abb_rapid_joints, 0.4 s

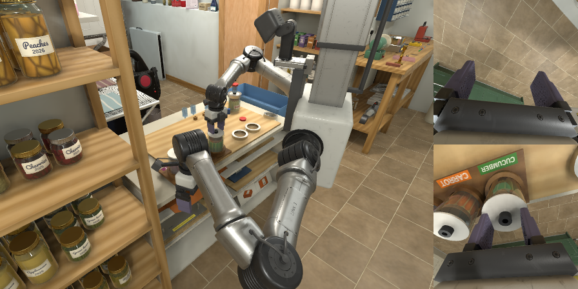R joints 112 23 -107 113 -74 75 -68, 434 -41 154, 1 0 -100, -47 -88 0, 47. L joints 137 95 -111 130 -75 112 -142, 299 449 223, 0 0 -100, 0 -100 0, 94. Torso joints 397. Base. Camera 33 917 756, 32 -77 -56, -92 -38 0
T_ROB_R: MoveAbsJ [112.3,23.1,-107.3,112.9,-74.0,75.0,-67.5], vmax, fine, tool0;
T_ROB_R: g_MoveTo 47.0;
T_ROB_L: MoveAbsJ [136.8,94.9,-110.6,129.6,-75.5,112.2,-141.6], vmax, fine, tool0;
T_ROB_L: g_MoveTo 94.0;
Set_torso [397.4];
Set_base [0.0,0.0,0.0];

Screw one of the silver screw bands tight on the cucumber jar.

T_ROB_R: MoveAbsJ [117.3,32.8,-104.1,119.0,-69.7,80.4,-79.1], vmax, fine, tool0;
T_ROB_R: g_MoveTo 93.5;
Set_base [0.0,0.1,0.0];
